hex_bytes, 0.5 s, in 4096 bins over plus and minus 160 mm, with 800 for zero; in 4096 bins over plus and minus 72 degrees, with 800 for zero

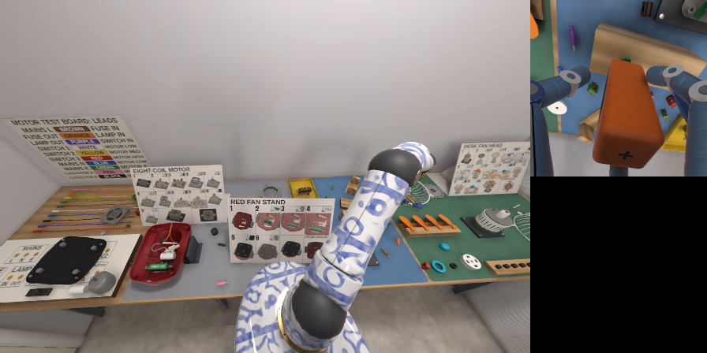R 531 645 469, -1 100 3, -97 -2 24, 64, tips 0 -40 146, 34 20 146, -35 20 147. Base. Head -15 45. Camera 1612, 0 71 71, 100 0 0

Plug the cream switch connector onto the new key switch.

7F481E29F8008008008C1800800800800800800800800800800800800800800
